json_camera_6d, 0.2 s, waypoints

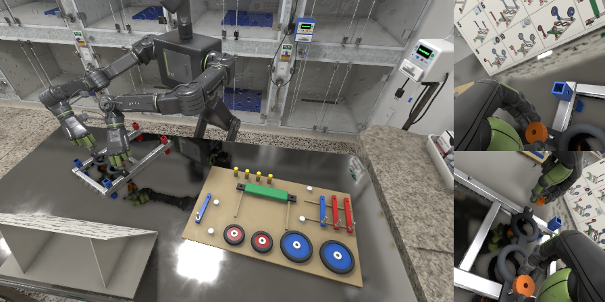R -565 -23 959, 1 71 70, 74 47 -49, 19, tips 15 26 124, 24 59 126, 6 61 125, -10 43 56, -22 42 50. L -406 47 886, 0 73 68, -23 -67 71, 19, tips 15 -28 124, 24 -63 125, 7 -61 126, -10 -43 56, -22 -42 51. Base. Camera 725, 1 -73 -69
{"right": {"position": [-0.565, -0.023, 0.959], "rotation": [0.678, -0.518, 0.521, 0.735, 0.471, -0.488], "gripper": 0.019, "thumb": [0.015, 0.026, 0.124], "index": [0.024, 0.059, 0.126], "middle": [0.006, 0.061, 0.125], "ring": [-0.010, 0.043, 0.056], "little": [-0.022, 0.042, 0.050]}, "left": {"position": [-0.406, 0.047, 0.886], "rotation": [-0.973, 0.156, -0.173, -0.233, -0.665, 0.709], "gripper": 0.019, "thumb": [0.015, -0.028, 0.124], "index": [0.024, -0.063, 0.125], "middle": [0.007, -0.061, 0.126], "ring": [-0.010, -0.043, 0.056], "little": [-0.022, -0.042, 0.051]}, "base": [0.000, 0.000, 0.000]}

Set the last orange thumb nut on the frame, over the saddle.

{"right": {"position": [-0.565, -0.022, 0.959], "rotation": [0.678, -0.518, 0.521, 0.735, 0.471, -0.489], "gripper": 0.004, "thumb": [0.017, 0.043, 0.119], "index": [0.022, 0.050, 0.123], "middle": [0.006, 0.053, 0.122], "ring": [-0.011, 0.043, 0.055], "little": [-0.022, 0.042, 0.050]}, "left": {"position": [-0.405, 0.047, 0.886], "rotation": [-0.973, 0.155, -0.173, -0.232, -0.665, 0.709], "gripper": 0.004, "thumb": [0.018, -0.045, 0.119], "index": [0.022, -0.051, 0.121], "middle": [0.006, -0.054, 0.122], "ring": [-0.010, -0.043, 0.055], "little": [-0.021, -0.042, 0.051]}, "base": [0.000, 0.000, 0.000]}
